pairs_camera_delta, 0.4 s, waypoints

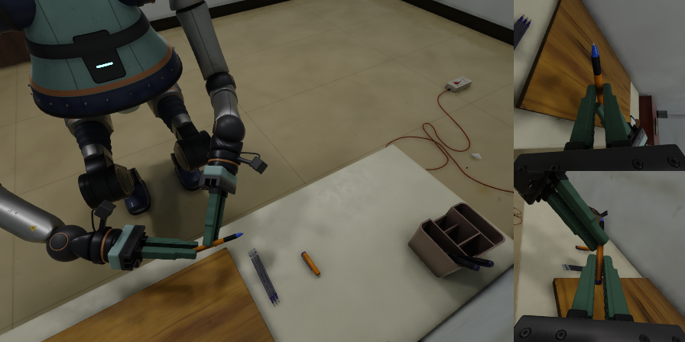R -127 153 530, 100 7 6, 2 49 -87, 9. L -89 133 528, -13 96 -25, -30 -28 -91, 9. Camera 627, -2 -64 -77

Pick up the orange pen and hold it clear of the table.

R: position x=+0 y=+0 z=+1 rotation rx=-0.1 ry=-0.2 rz=+0.0 grip=-9 | L: position x=+0 y=+0 z=+0 grip=+25
